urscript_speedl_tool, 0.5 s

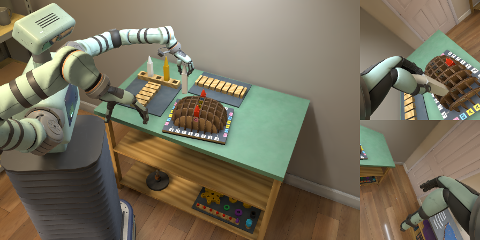R -145 590 662, 0 100 0, 100 0 6, 81, tips 13 -10 103, 18 89 104, 3 90 105. L 19 907 1352, -1 100 -1, -97 -1 26, 21, tips 13 -23 106, 18 -57 106, 3 -56 106. Base. Camera 1190, 0 67 74, 100 0 0

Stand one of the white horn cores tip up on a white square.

speedl(in_tool([0.000, -0.001, 0.000, 0.00, 0.00, 0.00]), a=5) # right
rq_move(0) # right
set_thumb([0.000, 0.000, 0.000]) # right
set_index([0.000, 0.000, 0.000]) # right
set_middle([0.000, 0.000, 0.000]) # right
speedl(in_tool([0.028, -0.035, 0.046, -0.01, 0.00, 0.15]), a=5) # left
rq_move(236) # left
set_thumb([0.000, 0.000, 0.000]) # left
set_index([0.000, 0.000, 0.000]) # left
set_middle([0.000, 0.000, 0.000]) # left
set_base([0.000, 0.000, 0.000])
